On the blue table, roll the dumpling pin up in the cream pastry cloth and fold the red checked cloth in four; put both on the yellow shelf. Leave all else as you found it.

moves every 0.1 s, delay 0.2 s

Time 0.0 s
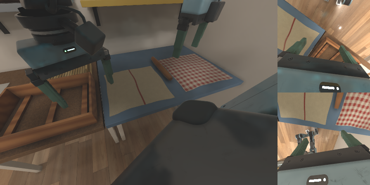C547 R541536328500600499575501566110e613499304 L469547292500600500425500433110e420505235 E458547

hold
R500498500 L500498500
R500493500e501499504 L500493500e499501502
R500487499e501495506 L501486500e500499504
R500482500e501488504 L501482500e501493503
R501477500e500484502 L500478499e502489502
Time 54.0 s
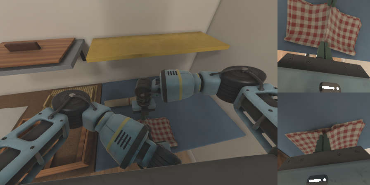C547 R508626315501599487599500514002e580553304 L513627282493588547599500514002e450566292 E494547

R501507498497500499500 L500510500
R501509498496500499500 L500513500
R501510495495500499500 L500513500
R501510493494500499500 L500511500
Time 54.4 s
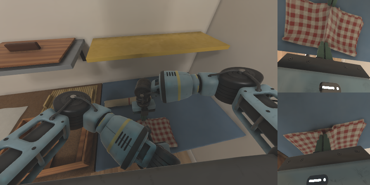C547 R509629314502599484599500514002e579554304 L513630282493588546599500514002e450567292 E494547

R501509491493500499500e496505500 L500508500
R501507490493500499500 L500505500
R501505492495500499500 L500504500
R501504494497500500500
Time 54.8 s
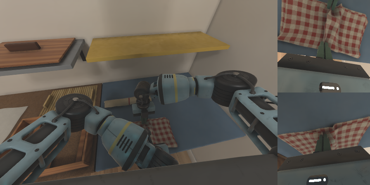C547 R509632311504597475599500513002e578557304 L513633282493588547599500514002e450569291 E494547

R501502497498500500500
L500502500
hold
hold
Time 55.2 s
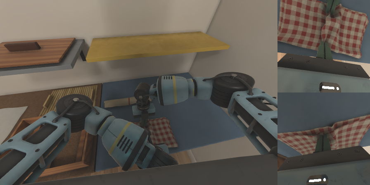C547 R509634309504595470599500514002e577558304 L513634282493588547599500514002e450569291 E494547

R500498500500500500518
R500497500
R500494501
R500491501500500500540
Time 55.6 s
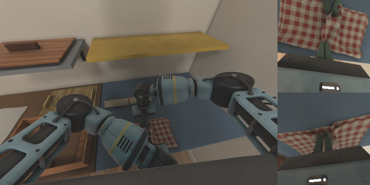C547 R509633309504595470599500514015e577558304 L513634282493588547599500514002e450570291 E494547

R500487501501500500540
R501486503503500500540
R503491507507500501531
R505499509510500502500
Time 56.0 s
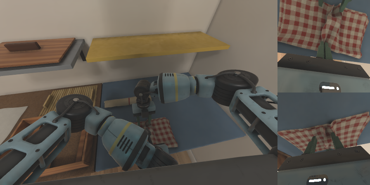C547 R509629309504596471599500514056e578556304 L513634282494588547599500514002e450570291 E494547

R506503509510500502500
R504503508508500501500
R502502504505500501500
hold
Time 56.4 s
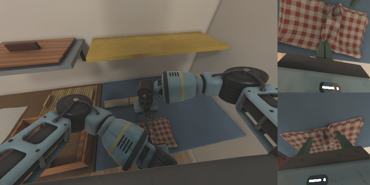C547 R511628313502599483599500514080e582553304 L513634282494588547599500514002e450570291 E494547

hold
hold
L499499500500500500516
L499497500
L500493500
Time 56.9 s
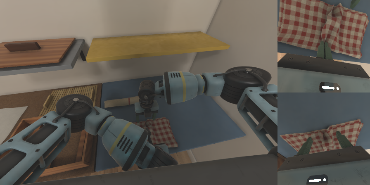C547 R512629314502599488599500514080e583553304 L513634282494588547599500514002e450570291 E494547

L500489500500500500540
R499501500 L501487499500500500540
L501488499499500500540
R499501501500499500500 L502493499500500500535
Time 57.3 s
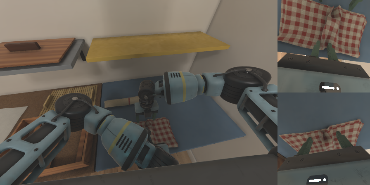C547 R512629314502599488599500514080e583553303 L513631282494588547599500514032e450568291 E494547

R499501501 L503498499
R498501501500499500500 L503501498500500500500e505497500
R498502501500498500504 L503503498
R499508500 L502508499
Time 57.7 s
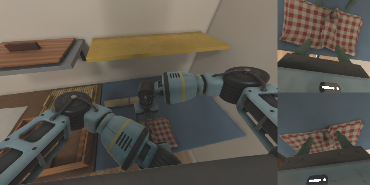C547 R511629314502599488599500514080e582553304 L514628281494588547599500514082e450567292 E494547

R499514500 L501515499
R499515500 L501517500
R500514500 L501516500
R500511500 L500511500
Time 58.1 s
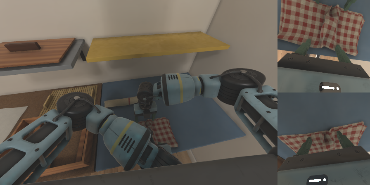C547 R511632314502599488599500516084e581555304 L515632281493588546599500514082e452568291 E494547

R500507500 L500507500
hold
hold
hold
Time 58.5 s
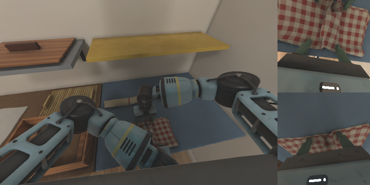C547 R510636314502599488599500516084e580557303 L515636281494588547599500514082e452571290 E494547

R501504500500500499490 L500503500499500500490
R501504500500500499490 L500503500499500500490
R501504500500500499490 L500503500499500500490
R501504500500500499490 L500503500500500500490
R502504500499500499490 L499503500500500500490
